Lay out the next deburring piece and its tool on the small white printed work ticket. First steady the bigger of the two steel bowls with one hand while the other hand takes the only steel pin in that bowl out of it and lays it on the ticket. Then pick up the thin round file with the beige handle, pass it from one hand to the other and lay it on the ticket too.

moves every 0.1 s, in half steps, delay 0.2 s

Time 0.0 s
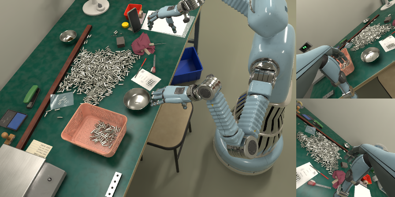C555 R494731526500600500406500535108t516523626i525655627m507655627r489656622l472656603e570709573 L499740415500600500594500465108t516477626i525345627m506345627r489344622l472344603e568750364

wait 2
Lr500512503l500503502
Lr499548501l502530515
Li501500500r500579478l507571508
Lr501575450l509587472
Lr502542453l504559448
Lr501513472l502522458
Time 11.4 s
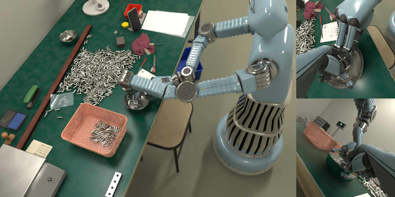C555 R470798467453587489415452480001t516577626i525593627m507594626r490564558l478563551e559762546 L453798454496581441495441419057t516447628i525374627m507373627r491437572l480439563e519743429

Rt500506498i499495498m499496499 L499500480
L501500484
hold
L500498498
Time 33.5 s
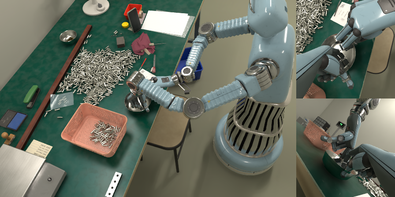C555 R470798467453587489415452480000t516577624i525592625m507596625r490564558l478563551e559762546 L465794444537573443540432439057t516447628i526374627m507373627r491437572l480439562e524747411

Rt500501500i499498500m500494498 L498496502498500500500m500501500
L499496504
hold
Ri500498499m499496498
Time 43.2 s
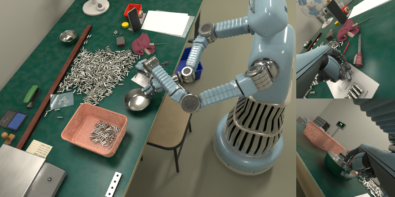C555 R470798467453587489415452480000t517577624i525593626m507595625r490564558l478563551e559762546 L467803512508598485545482413017t516428626i526394628m507394627r491437570l479439561e526767430

Rt500495500i500505500m500505500l500500499 L496436489
Rt500485502i500520501m500519501r501497504l502498504 L493432483502498498500
Rm500516501r501499509l501500505 L489432478505496495500
Rt500492501i500513501m500512501r500499506l501500506 L486434471512494490500
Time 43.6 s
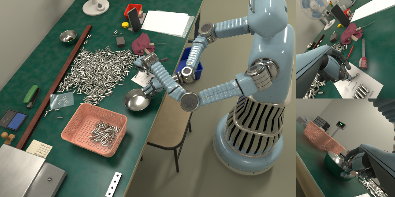C555 R470797467453587489415451480010t517572625i525598626m507600625r490564558l477563551e559762546 L466791510508599485546483413017t516428626i526394628m507394627r490437572l479439562e523761429

R502498502t499500500r500500504l501500502 L483438465519492485500
R509484506t500501498m500501501r500500503l502498505 L482442459521490481500
R520468511 L483444455524490479500
R531454533r500500503l501499504 L486446451524488477500
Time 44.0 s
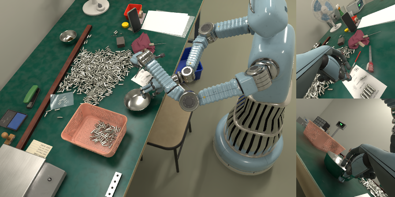C555 R471797467453587489415452480035t516563629i525614627m507615627r491562565l479562557e559761547 L463777504518598496549488414017t516428626i526394628m507394627r490437572l479439562e522756425

R539448557r500500503e515464569 L486450447526486476500
R541450584500502500500l501501502e528458588 L488454445528486476500
R538458605498506498500r500501502e542464594 L495458441528488474500
R532470619497526495500e541478573 L504464440526488474500
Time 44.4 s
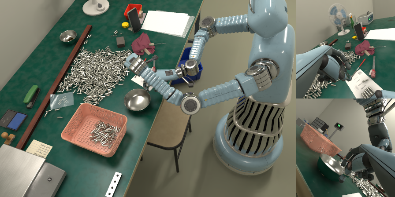C555 R478787476452587489415451480033t517565627i525614627m507615627r491562570l479560562e563755561 L461765493534592518556496417017t516428626i526394628m507394627r490437572l479439562e523754419

R523478621493546493500e530492543 L515470444526486474500
R515484620491558492500e515500519 L534480455528486474500
R509490621491566491500e504502503 L549492471528486474500
R501494620491568491500e493504491 L558504495528486474500
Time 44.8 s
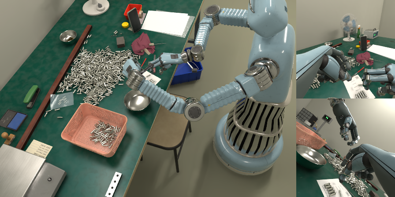C555 R484781503454589497411454504033t517565627i525614627m507615627r491563571l480561563e570752573 L463757482548577541564502423017t516428626i526394628m507394627r490437572l479439562e527759409

R498496615491570491500e487504482 L561512514530488474500
R494500614490570488500e484504475 L558516530531488473500
R490500612488568488500e482500475 L554516539529488472500
R486504615484566485500e481496477 L552518545528488474500
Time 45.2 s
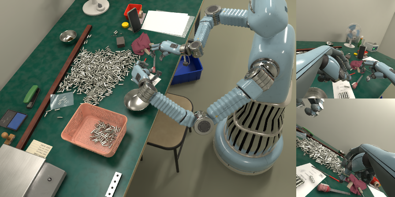C555 R485780529463592512423462551033t517565627i525614627m507615627r491563571l480561563e568753571 L476757483555555562573505431017t516428626i526394628m507394627r490437572l479439562e539775403

R479508618477564482500e481492479 L549520546528488476500
R474514623474562484500e479486476 L547518550526488476500
R472522621474558484500 L544518554526488478500
R471532607478548486500 L542516555524490479500
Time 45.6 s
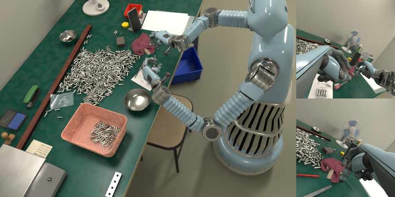C555 R482781552479597512449478583033t517565627i525614627m507615627r491563571l480561563e566752567 L486759492556532576579504439017t516428626i526394628m507394627r490437572l479439562e547786404

R472542585483538491500 L542514555521490481500
R477544555491524494500 L538512555519492485500
R485542530498512498500 L534510552514494488500
R492524513 L527508545507498493500
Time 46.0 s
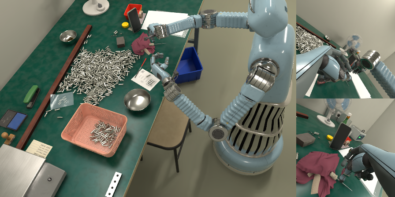C555 R476789576493600499484500599033t517565627i525614627m507615627r491564571l480561563e558748556 L496762506552506585585501448017t516428626i526394628m507394627r490437572l479439562e560800412

R497508504 L519504533
R500502500500500502500 L511500518
hold
hold
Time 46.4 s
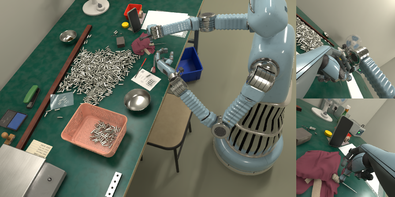C555 R474794578493600499487500599033t517565627i525614627m507615627r491564571l480561563e557749554 L501763515551500586586500449017t516428626i526394628m507394627r490437572l479439562e562802416

hold
hold
R500516500
R500532502
R500536502
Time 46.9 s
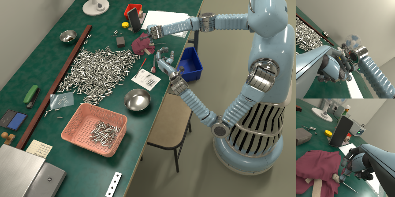C555 R474794578493600499487500599033t517565627i525614627m507615627r491563571l480561563e558750553 L502763515551500586586500449017t516428626i526394628m507394627r490437572l479439562e562802416

R502530502
R502526500
R500520500
hold
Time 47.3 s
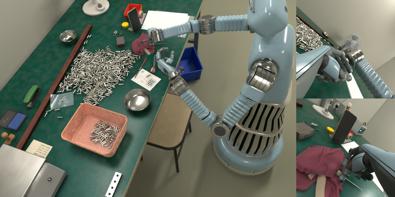C555 R474802579493600499487500599033t517565627i525614627m507615627r491564571l480561563e558753552 L501763515551500586586500449017t516428626i526394628m507394627r490437572l479439562e562802416

R502500500t499498500
hold
hold
hold
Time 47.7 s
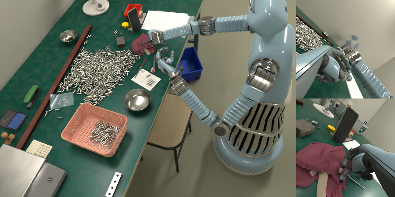C555 R474804579493600499487500599033t517565627i525614627m507615627r491563571l480561563e558753552 L501763515551500586586500449017t516428626i526394628m507394627r490437572l479439562e562802416

Rt500505500i500495500m500495500
hold
Ri500495500m500495500
Rt500505501i500495500m500495500
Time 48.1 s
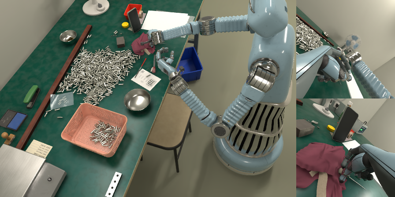C555 R474804579493600499487500599027t516567627i525611627m507611627r491563571l480561563e558753552 L501763515551500586586500449017t516428626i526394628m507394627r490437572l479439562e562802416

Rt500506500i500495500m500495500
Ri500495500m500495500
R500500500t500501500i501500500m500495500
Rt500500501i500499500m500499500
